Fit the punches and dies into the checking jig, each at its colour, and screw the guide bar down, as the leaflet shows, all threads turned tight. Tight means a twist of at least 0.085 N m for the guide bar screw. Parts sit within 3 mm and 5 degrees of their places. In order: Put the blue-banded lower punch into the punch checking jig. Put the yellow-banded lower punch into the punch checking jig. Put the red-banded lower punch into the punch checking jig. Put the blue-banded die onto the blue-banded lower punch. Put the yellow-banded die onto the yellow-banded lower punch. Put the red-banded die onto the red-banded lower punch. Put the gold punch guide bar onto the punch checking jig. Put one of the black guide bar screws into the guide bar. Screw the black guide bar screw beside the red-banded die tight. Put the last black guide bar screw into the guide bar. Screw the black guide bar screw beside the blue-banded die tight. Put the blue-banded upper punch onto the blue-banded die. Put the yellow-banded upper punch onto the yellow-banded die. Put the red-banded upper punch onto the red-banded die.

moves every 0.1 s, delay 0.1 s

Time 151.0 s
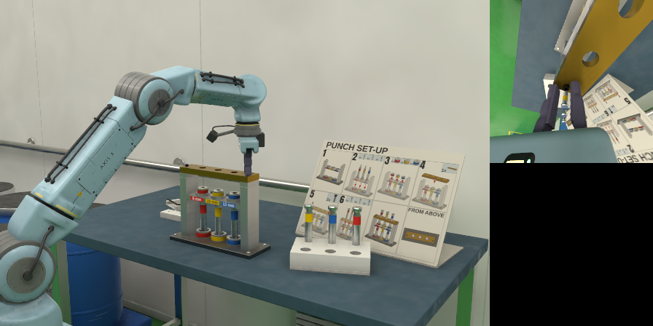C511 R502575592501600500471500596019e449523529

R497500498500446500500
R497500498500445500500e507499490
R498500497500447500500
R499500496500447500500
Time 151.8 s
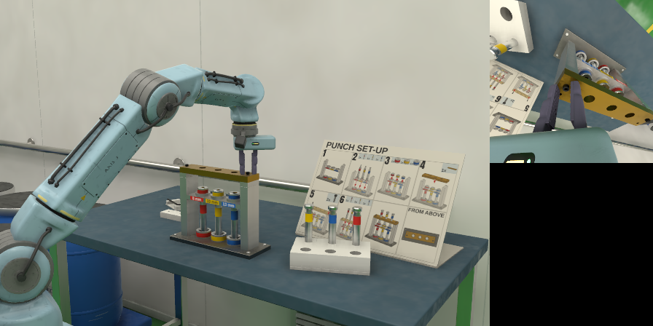C511 R501575589501600500402501479019e453522523

R502500497501448500500
R503500498501448500500e510505492
R504500498500449500500
R504500499500450500500
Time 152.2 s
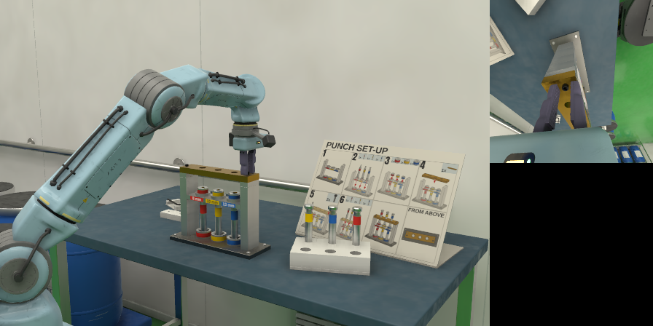C511 R502575588501600500454501411019e458524519

R502500500500458500500
R502501502500477500500
R501501503500494500481
hold
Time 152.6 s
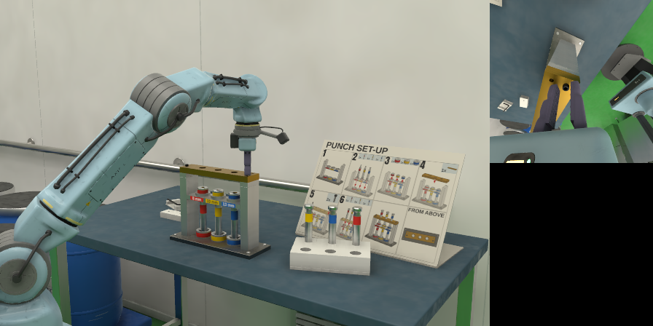C511 R503576589501600500501500400019e459526519

hold
hold
hold
hold
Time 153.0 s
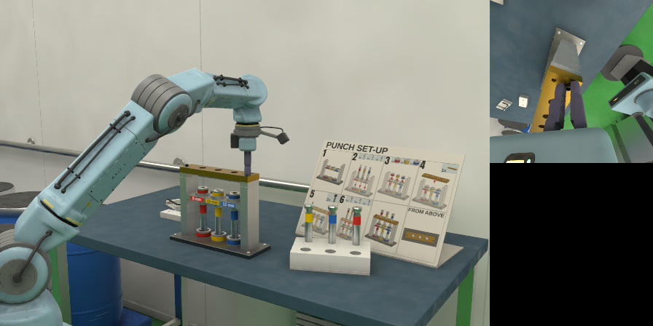C511 R503576589501600500501500400009e459526519

R500500500500508500500
R499500500500528500500
R499500500500545500500
R499500500500550500500
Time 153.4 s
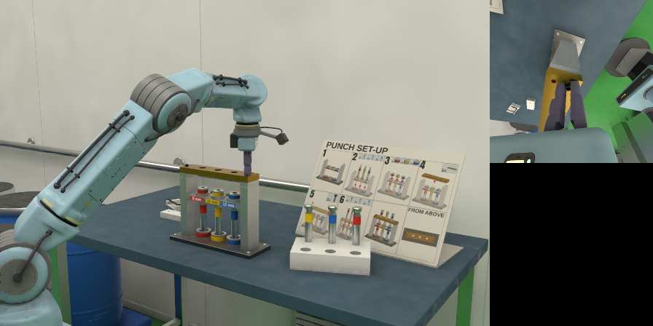C511 R503576589501600500482501402008e458525520

R499500500500552500500e495497503
R499500501500552500500
R499500501500551500500
R500500501499551500500
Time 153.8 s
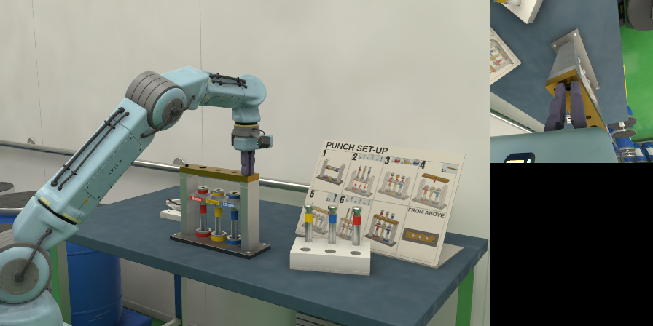C511 R502575590501600501419501442008e456524522

R500500501499551500500
R500500501499552500500e496499505
R501500501500552500500
R501500501500552500500
